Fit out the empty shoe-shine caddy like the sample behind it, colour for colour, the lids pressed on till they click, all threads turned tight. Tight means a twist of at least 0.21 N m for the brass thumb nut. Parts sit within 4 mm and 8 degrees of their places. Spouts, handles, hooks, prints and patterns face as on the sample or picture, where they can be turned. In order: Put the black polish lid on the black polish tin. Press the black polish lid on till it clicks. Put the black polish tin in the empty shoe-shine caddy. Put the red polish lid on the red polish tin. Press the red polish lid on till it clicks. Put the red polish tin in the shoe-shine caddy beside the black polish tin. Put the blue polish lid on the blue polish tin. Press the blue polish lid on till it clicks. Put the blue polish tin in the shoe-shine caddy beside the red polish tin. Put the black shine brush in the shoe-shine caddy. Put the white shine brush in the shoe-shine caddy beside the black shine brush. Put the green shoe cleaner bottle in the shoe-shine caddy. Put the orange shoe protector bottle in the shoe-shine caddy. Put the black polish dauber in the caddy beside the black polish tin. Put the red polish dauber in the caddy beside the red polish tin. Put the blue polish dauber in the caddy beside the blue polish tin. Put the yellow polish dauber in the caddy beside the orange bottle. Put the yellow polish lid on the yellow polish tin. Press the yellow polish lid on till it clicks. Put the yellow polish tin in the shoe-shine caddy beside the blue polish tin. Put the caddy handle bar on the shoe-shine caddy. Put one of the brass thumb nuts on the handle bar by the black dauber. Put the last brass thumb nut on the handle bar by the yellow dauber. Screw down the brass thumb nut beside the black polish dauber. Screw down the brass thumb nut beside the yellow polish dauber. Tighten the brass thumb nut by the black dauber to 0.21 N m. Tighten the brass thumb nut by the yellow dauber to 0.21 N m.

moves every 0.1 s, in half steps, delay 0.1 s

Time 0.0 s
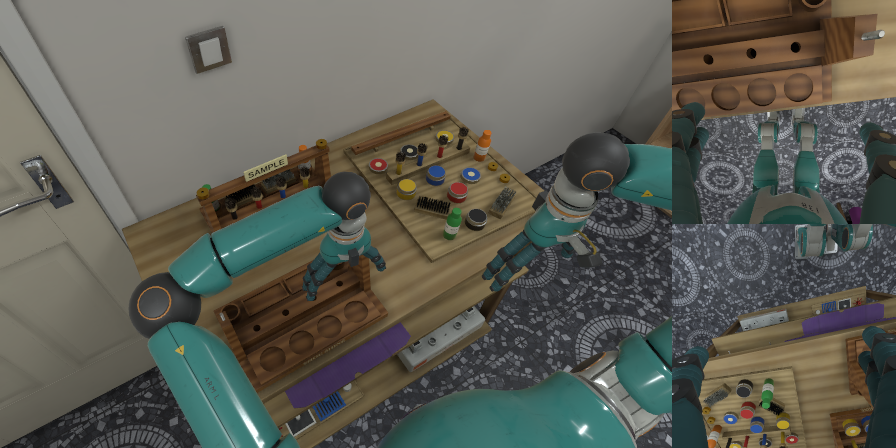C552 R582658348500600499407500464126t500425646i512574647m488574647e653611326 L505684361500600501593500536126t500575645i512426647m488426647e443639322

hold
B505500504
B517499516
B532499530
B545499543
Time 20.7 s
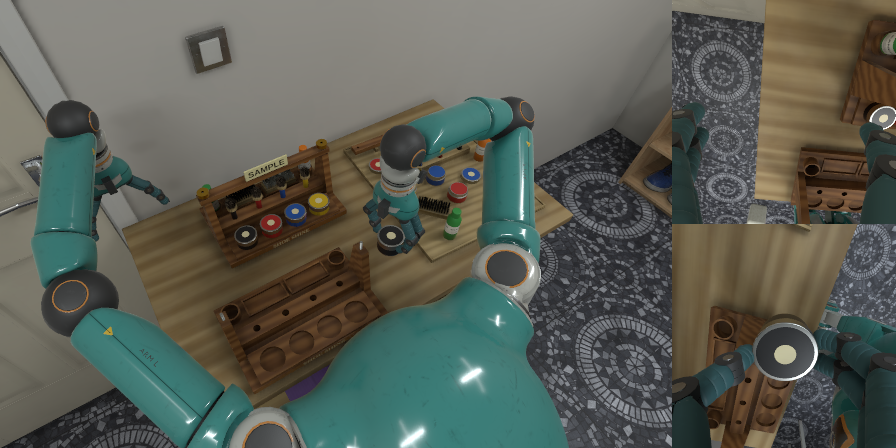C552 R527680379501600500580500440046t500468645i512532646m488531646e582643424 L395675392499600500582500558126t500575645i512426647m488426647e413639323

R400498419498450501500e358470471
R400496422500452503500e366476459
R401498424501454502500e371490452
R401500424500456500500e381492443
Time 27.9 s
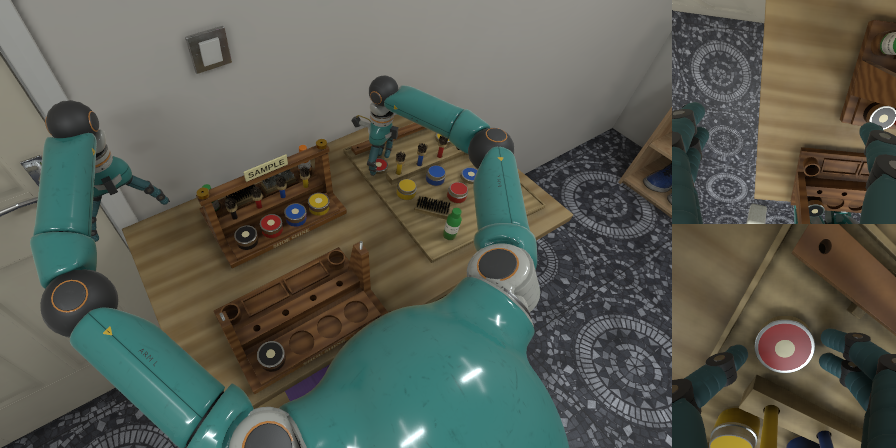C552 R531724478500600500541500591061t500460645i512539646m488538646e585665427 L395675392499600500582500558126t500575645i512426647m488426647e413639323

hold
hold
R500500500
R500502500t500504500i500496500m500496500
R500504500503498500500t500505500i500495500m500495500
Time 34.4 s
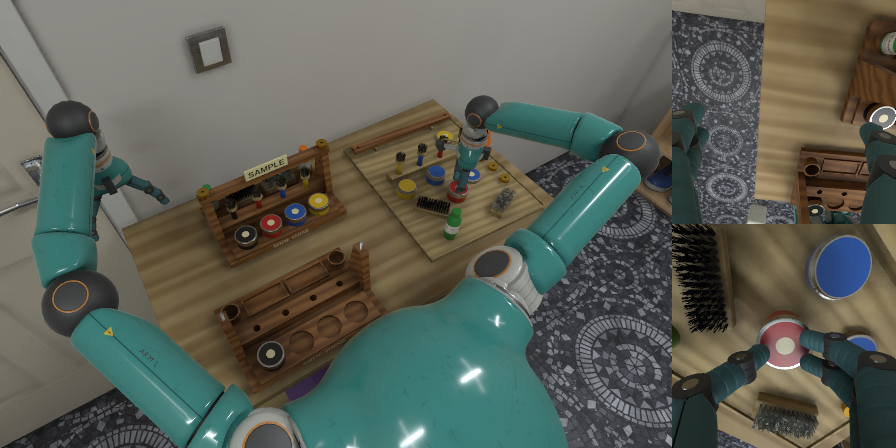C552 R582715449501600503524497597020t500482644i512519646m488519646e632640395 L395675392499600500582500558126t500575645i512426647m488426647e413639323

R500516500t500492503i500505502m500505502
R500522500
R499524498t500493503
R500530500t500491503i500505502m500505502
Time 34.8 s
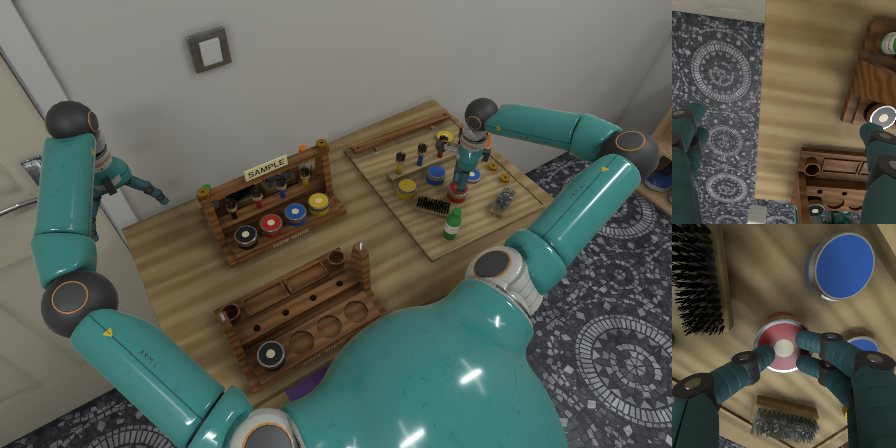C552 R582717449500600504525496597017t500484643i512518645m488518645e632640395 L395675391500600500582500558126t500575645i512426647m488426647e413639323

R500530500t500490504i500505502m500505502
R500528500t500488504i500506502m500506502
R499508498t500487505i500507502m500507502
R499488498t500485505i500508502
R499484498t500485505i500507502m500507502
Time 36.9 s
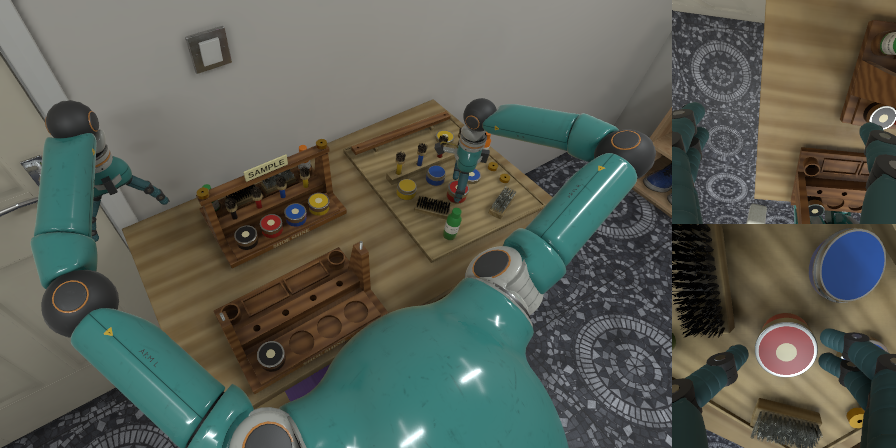C552 R582719449500600500525500597061t500460646i512538647m488538647e631641397 L395675392499600500582500558126t500575645i512426647m488426647e413639323

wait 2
R500502500t500505500i500495500m500495500
R500504500
Rt500505500i500495500m500495500
Rt500505500i500495500m500495500
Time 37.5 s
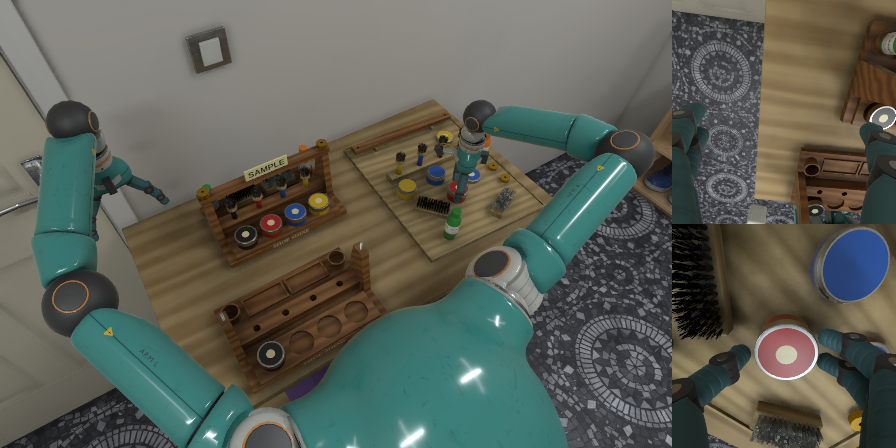C552 R582720449500600500525500597054t500464646i512535647m488535647e631641397 L395675392499600500582500558126t500575645i512426647m488426647e413639323

Rt500505500i500495500m500500499
Rt500501500i500499500m500499500
Rt500506499i500496499m500495499
Rt500511497i500492498m500490498
R500498500t500514496i500489498m500488498
R500492500
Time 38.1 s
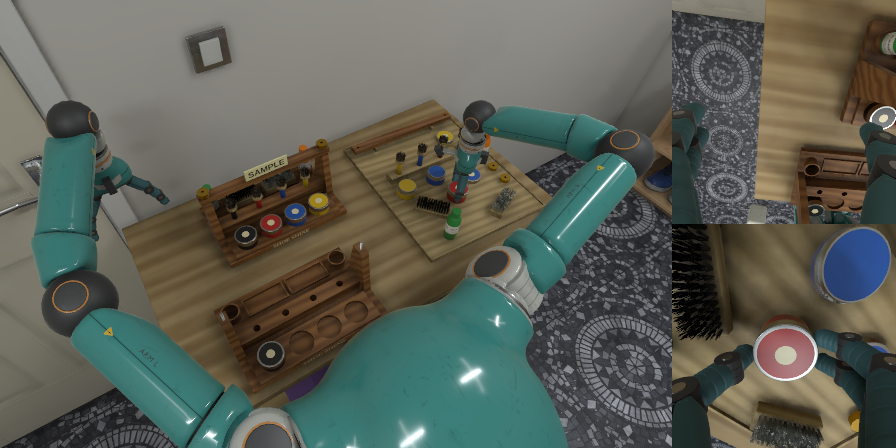C552 R582720449500600500525500597048t500467646i512533647m488533646e631641397 L395675392499600500582500558126t500575645i512426647m488426647e413639323

R499474498t500514497i500489498
R494458492
R478440477
R462428459e506496492
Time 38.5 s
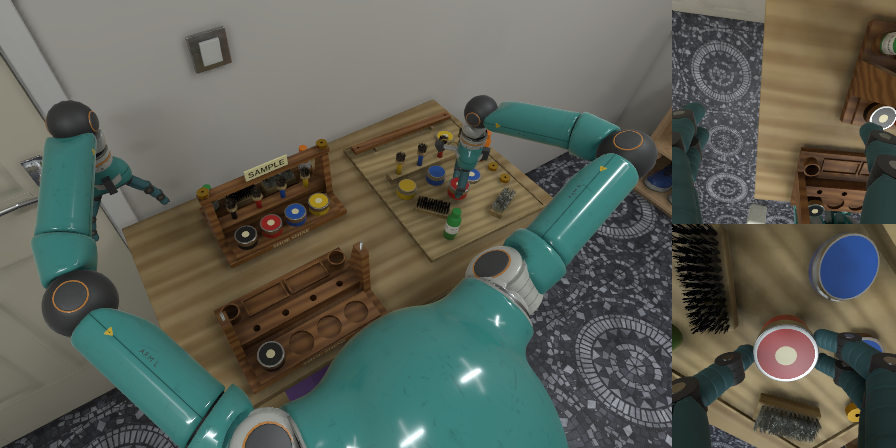C552 R581715449500600500525500597047t500468645i512532647m488532646e632640396 L395675392499600500582500558126t500575645i512426647m488426647e413639323

R445430441e504502499
R432440429498502501500
R424452420
R423458415
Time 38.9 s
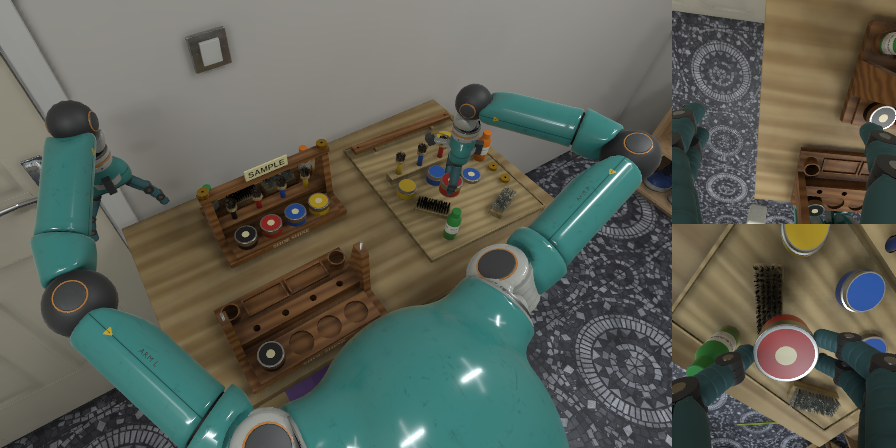C552 R572702439500600501524499597047t500468645i512532647m488532646e632640395 L395675392499600500582500558126t500575645i512426647m488426647e413639323

R422460414498502501500
R421460415
R421460415498502501500
R422460417498504501500
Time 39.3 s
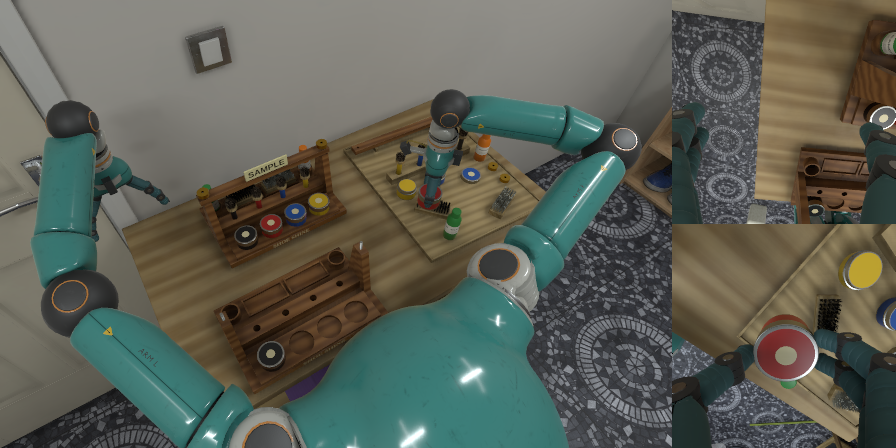C552 R554692419500600500526500597047t500468645i512532647m488532646e626642403 L395675392499600500582500558126t500575645i512426647m488426647e413639323

R421460415
R422460414e393498559
R422458414500502500500e379486549
R422458414500504500500e372476537
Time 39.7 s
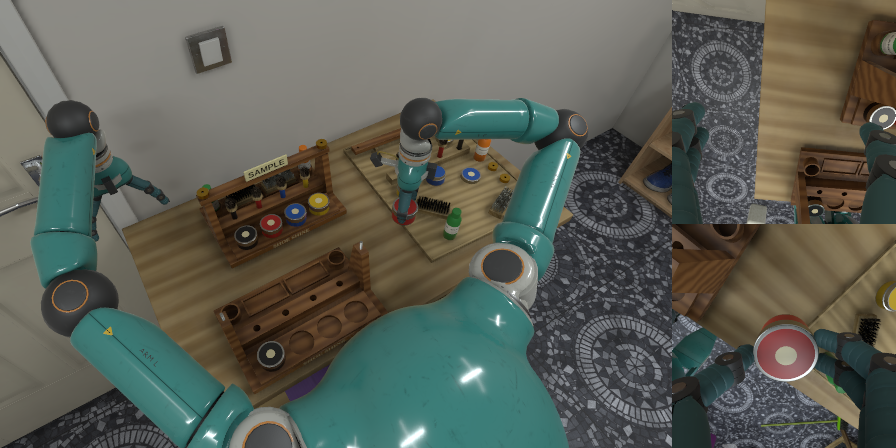C552 R539684403500600500527500596047t500468645i512532647m488532646e607644417 L395675392499600500582500558126t500575645i512426647m488426647e413639323

R422460414e369472524
R422462414497504500500e372464509
R422464414
R421468412498502501500
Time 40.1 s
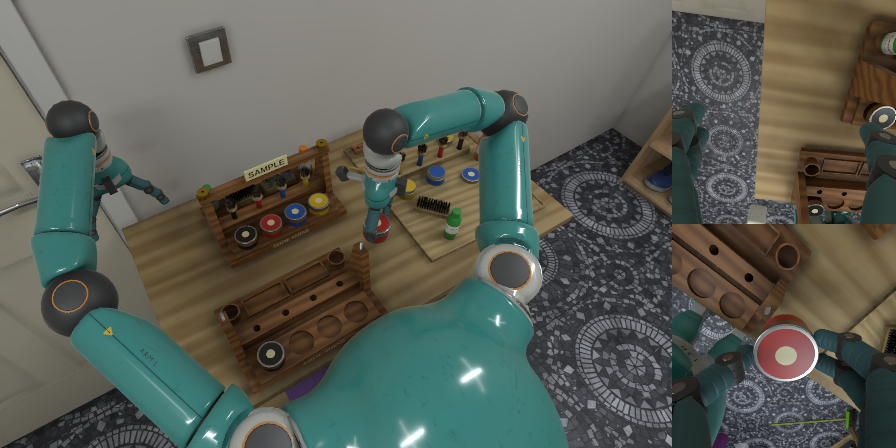C552 R522675385500600501529499596047t500468645i512532647m488532646e579638423 L395675392499600500582500558126t500575645i512426647m488426647e413639323

R421478412
R421490412498502501500e387466459
R421510412e395474453
R425532417501502502500
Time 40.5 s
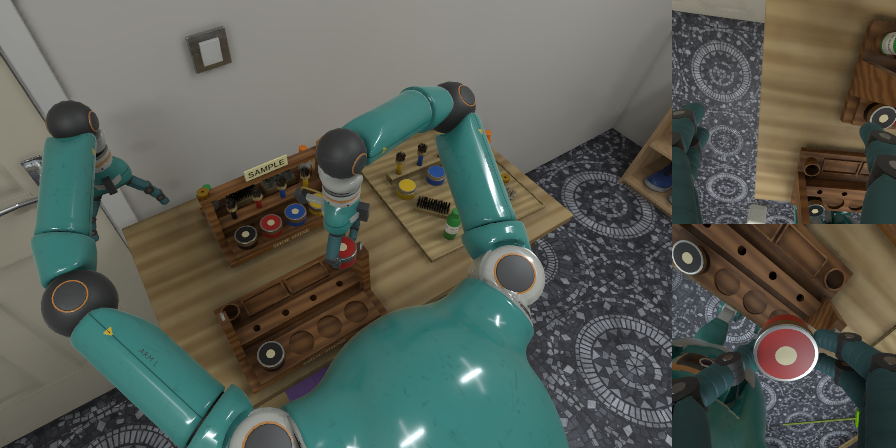C552 R503669364501600500531500595047t500468645i512532647m488532646e552630417 L395675392499600500582500558126t500575645i512426647m488426647e413639323

R432560426501502502500
R444580437
R460600455
R471610469
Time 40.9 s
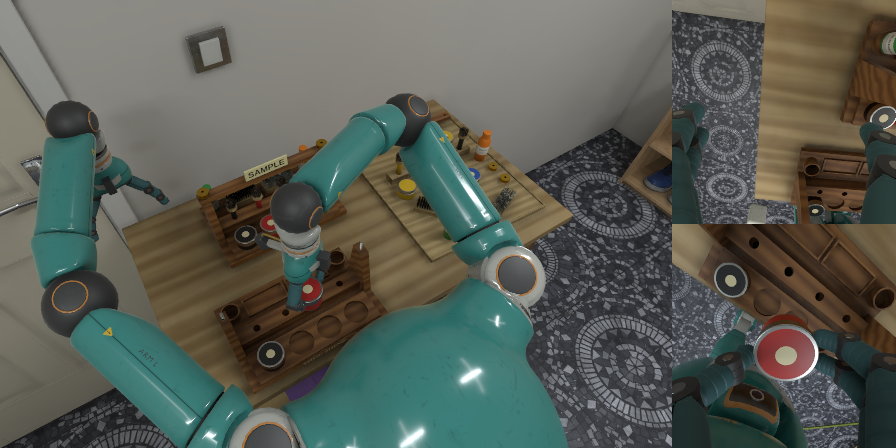C552 R488681348501600501532499595047t500468645i512532647m488532646e531631408 L395675392499600500582500558126t500575645i512426647m488426647e413639323

R483608483
R491598492e480550504
R496576495e487538503
R499552498e493522501
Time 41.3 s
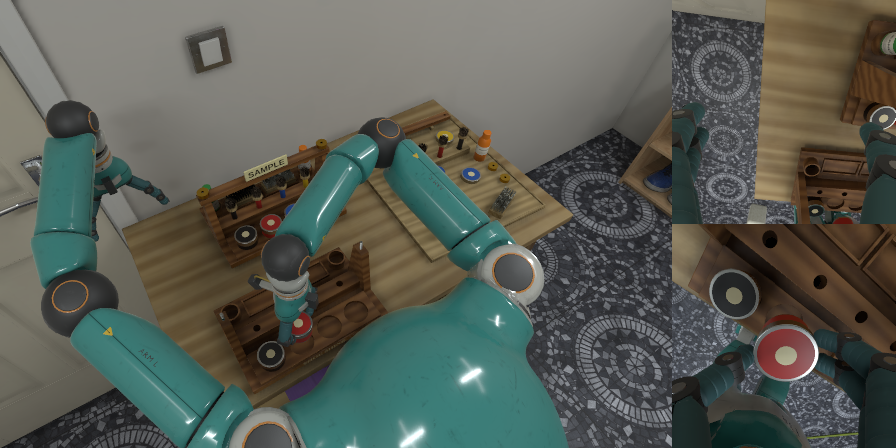C552 R484701344501600500532499595047t500468645i512532647m488532646e523643407 L395675392499600500582500558126t500575645i512426647m488426647e413639323

R500526500e497516503
Re500508503
hold
hold
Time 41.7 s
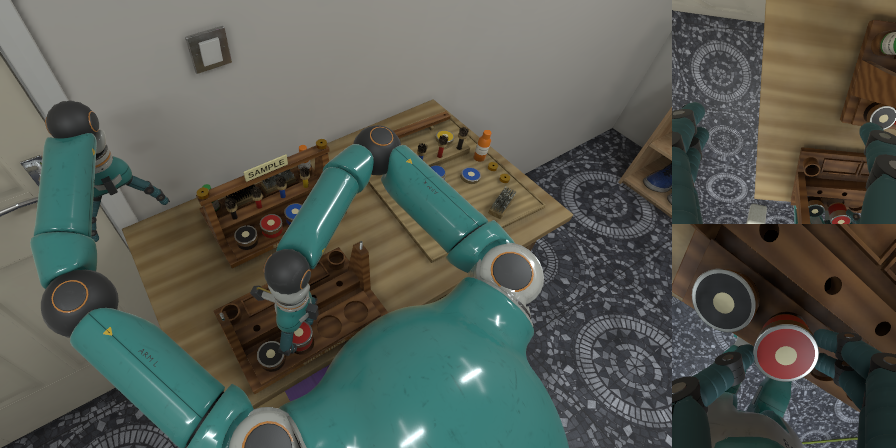C552 R483710343500600500532500595047t500468645i512532647m488532646e521647407 L395675392499600500582500558126t500575645i512426647m488426647e413639323

R500502500
R501514502499500498500
R504524502499500496500
R503528500
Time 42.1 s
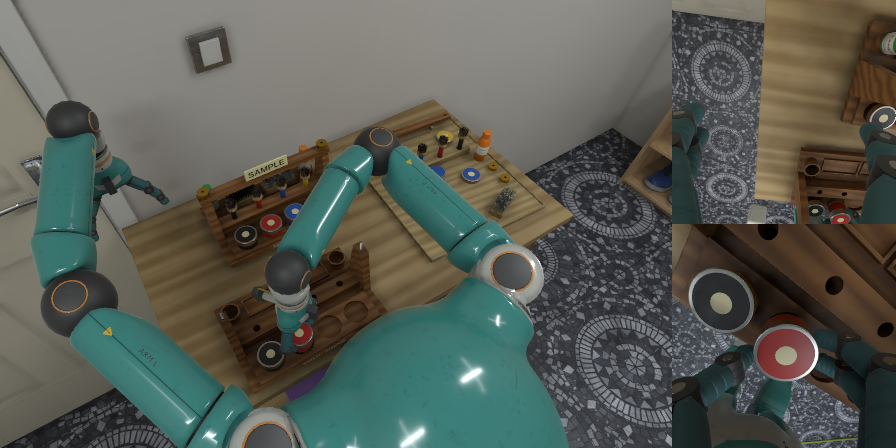C552 R484712343501600500532500595047t500468645i512532647m488532646e521647407 L395675392499600500582500558126t500575645i512426647m488426647e413639323

R500524500
R500514500
hold
hold
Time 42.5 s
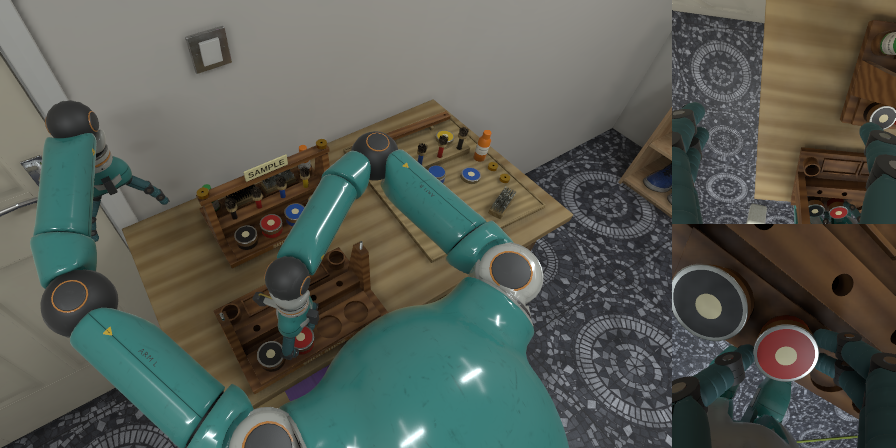C552 R484716343502600499532500595047t500468645i512532647m488532646e521650408 L395675392499600500582500558126t500575645i512426647m488426647e413639323

Rt500510498i500491499m500491499
Rt500503500i500497500m500497500
R500498500t500499500i500501500m500501500
R500494500t500498500i500502500m500502500
R500478500t500497500i500503500m500503500
R501454502t500496500i500504500m500504500
R504424507500502500500t500495500i500505500m500505500
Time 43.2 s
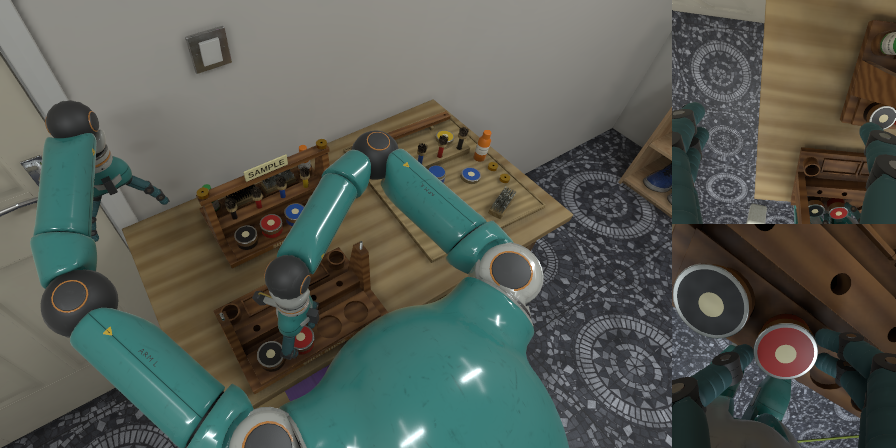C552 R484714343502600500532500595052t500465646i512534647m488535647e521649407 L395675392500600500582500558126t500575645i512426647m488426647e413639323

R509402516m500503500e528440502
R516392534499502498500i500502500
R525396552499504498500
R536412574500508500500
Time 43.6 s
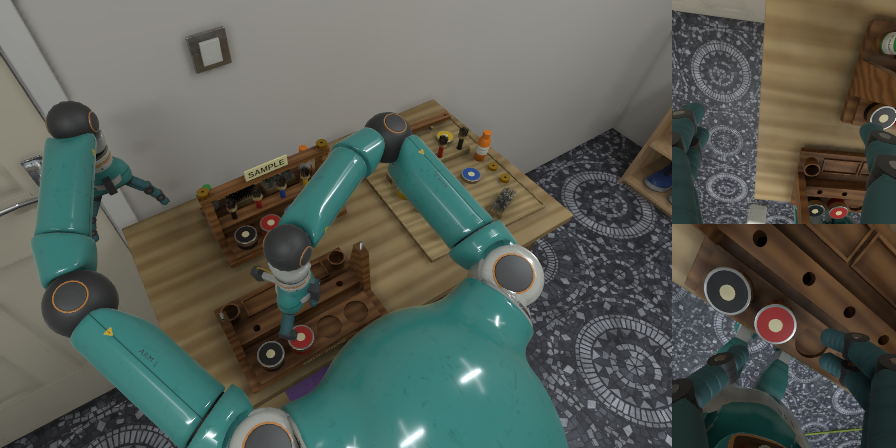C552 R485698346502600500533500594060t500461646i512539647m488538647e527638409 L395675392500600500582500558126t500575645i512426647m488426647e413639323

R546436592500510500500
R555466603499512498500
R559490607500514497500e611510545
R563510609502516499500
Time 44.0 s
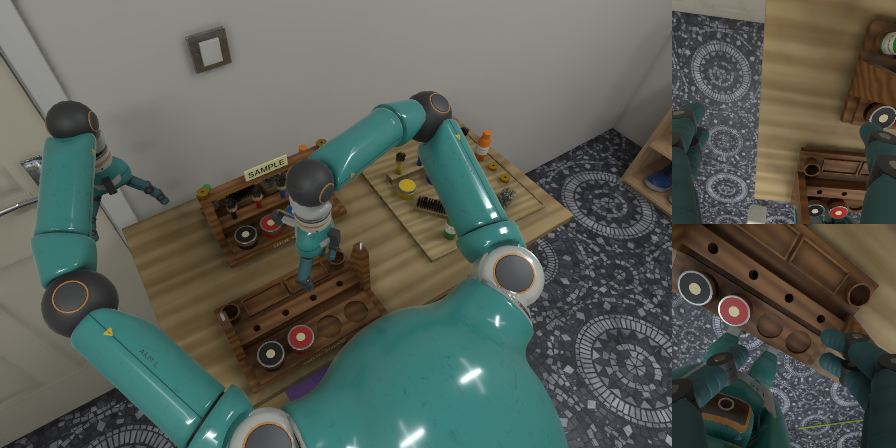C552 R494681363501600499539501592061t500460646i512539647m488538647e547635418 L395675392500600500582500558126t500575645i512426647m488426647e413639323

R566520606502518499500
R569526604502518499500
R571528602502518499500
R571530600502520499500e617518496
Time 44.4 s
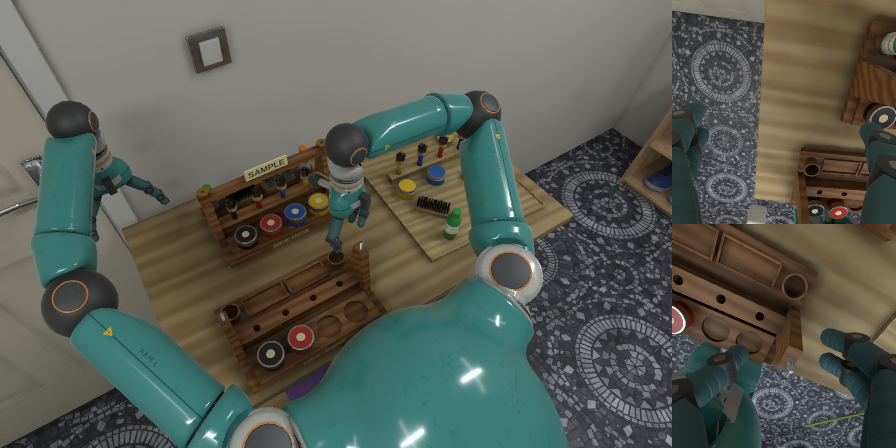C552 R510684388502600499551500586061t500460646i512539647m488538647e573640424 L395675392500600500582500558126t500575645i512426647m488426647e413639323

R574530597500520500500
R577528597501520502500
R580528595502520499500
R580528592502520499500
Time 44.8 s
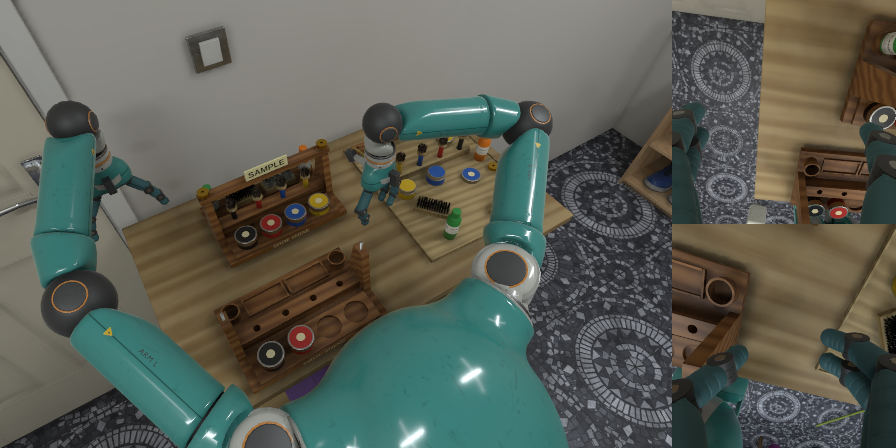C552 R526691409501600498563501577061t500460646i512539647m488538647e598645421 L395675392500600500582500558126t500575645i512426647m488426647e413639323

R583530589502520499500
R588528588503520500500
R589528587503520500500
R591528586500520500500
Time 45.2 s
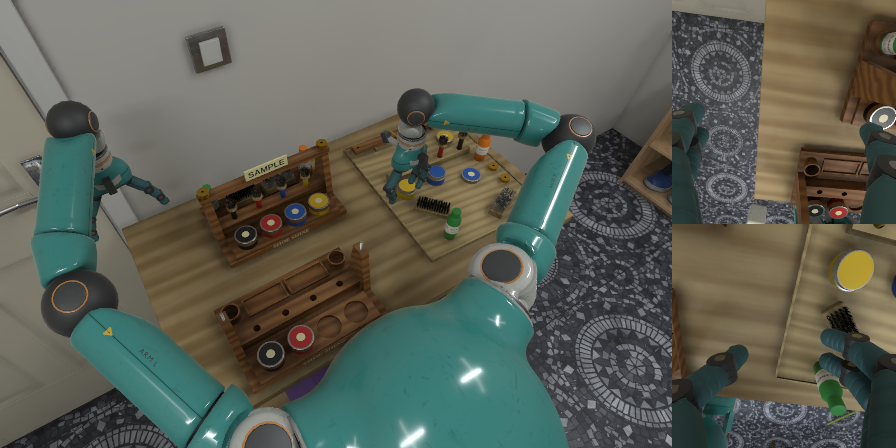C552 R542696426501600499573500569061t500460646i512539647m488538647e616646413 L395675392500600500582500558126t500575645i512426647m488426647e413639323

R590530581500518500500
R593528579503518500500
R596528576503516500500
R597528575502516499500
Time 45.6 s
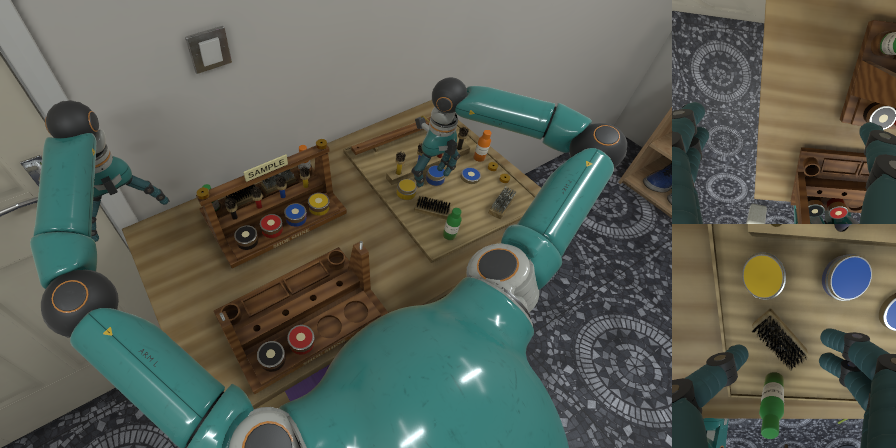C552 R564703446500600499583501556061t500460646i512539647m488538647e625645405 L395675392500600500582500558126t500575645i512426647m488426647e413639323

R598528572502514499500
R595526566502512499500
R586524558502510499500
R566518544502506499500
